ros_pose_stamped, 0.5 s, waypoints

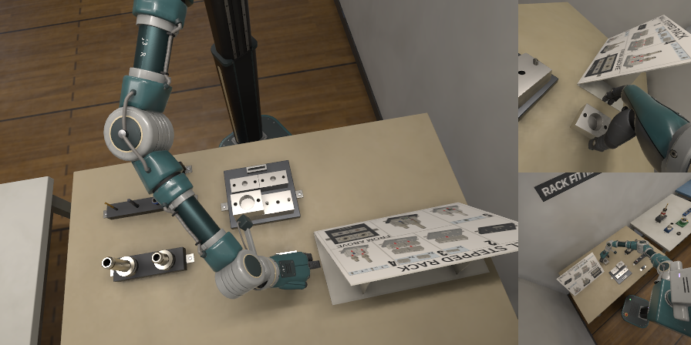R 571 -328 80, -1 1 -100, 51 86 0, 82, tips 15 -2 125, 23 95 126, 7 95 125, -10 40 66, -22 40 59. Base. Camera 602 -399 869, -32 20 -93, 62 78 -5
pose: {position: {x: 0.5709, y: -0.3283, z: 0.0803}, orientation: {x: -0.266, y: -0.964, z: -0.003, w: 0.005}}
gripper: {position: 0.0819}
thumb: {thumb_x: 0.0153, thumb_y: -0.0021, thumb_z: 0.1246}
index: {index_x: 0.0235, index_y: 0.0948, index_z: 0.1259}
middle: {middle_x: 0.0066, middle_y: 0.0948, middle_z: 0.1253}
ring: {ring_x: -0.0097, ring_y: 0.0403, ring_z: 0.0657}
little: {little_x: -0.0217, little_y: 0.0395, little_z: 0.0593}
base: {forward: 0.0000, left: 0.0000, turn_left: 0.000}

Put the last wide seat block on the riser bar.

pose: {position: {x: 0.5714, y: -0.3299, z: 0.0348}, orientation: {x: -0.261, y: -0.965, z: -0.002, w: 0.001}}
gripper: {position: 0.0679}
thumb: {thumb_x: 0.0145, thumb_y: 0.0057, thumb_z: 0.1247}
index: {index_x: 0.0234, index_y: 0.0884, index_z: 0.1259}
middle: {middle_x: 0.0065, middle_y: 0.0835, middle_z: 0.1253}
ring: {ring_x: -0.0098, ring_y: 0.0403, ring_z: 0.0652}
little: {little_x: -0.0215, little_y: 0.0395, little_z: 0.0595}
